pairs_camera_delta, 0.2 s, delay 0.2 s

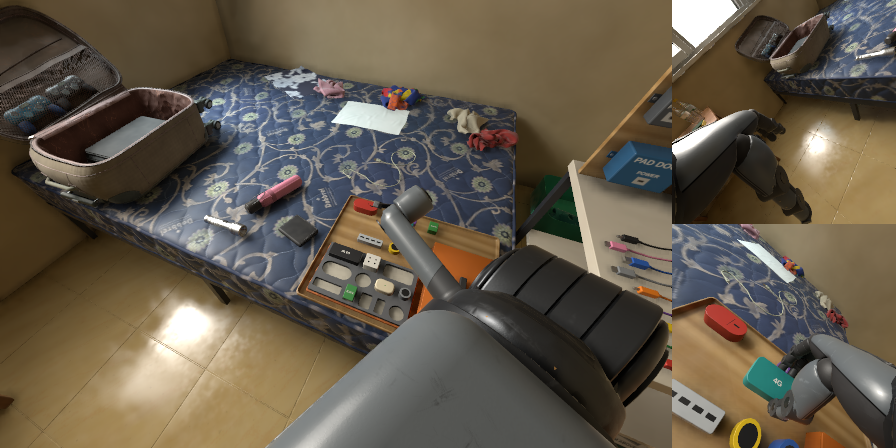R 215 -4 843, 1 64 77, 38 -71 59, 41, tips 16 18 124, 26 75 125, 6 75 125, -13 40 60. L -573 295 261, 0 64 76, 62 60 -51, 96, tips 17 13 122, 29 -106 123, 6 -107 125, -18 -107 121. Base. Head -38 50. Camera 724, 0 -64 -77

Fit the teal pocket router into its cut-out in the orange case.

R: position x=-12 y=+70 z=-65 rotation rx=-0.2 ry=+0.0 rz=+0.0 grip=-15 thumb thumb_x=+2 thumb_y=+19 thumb_z=-3 index index_x=-1 index_y=-10 index_z=-1 middle middle_x=+0 middle_y=-9 middle_z=-2 ring ring_x=+0 ring_y=+1 ring_z=-3 | L: position x=+0 y=+0 z=+0 | base forward=+0 left=+0 turn_left=+0.0 | head pan=+0.1 tilt=+0.0
